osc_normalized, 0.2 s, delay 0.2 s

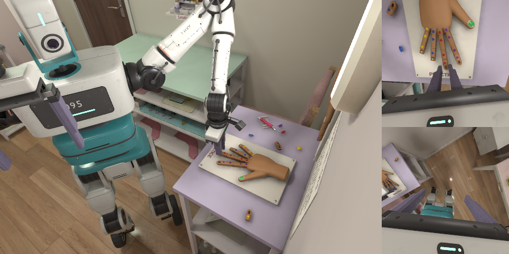R 372 -26 422, 0 0 -100, 0 -100 0, 128. L 212 431 44, -8 9 -99, 69 -71 -12, 21. Base. Camera 751 183 739, -70 18 -69, 32 94 -9

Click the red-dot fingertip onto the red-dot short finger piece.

[0.000, 0.000, 0.000, 0.000, 0.000, 0.000, -1.00, 0.010, 0.017, -0.005, -0.027, -0.033, 0.001, 0.68, 0.000, 0.000, 0.000]
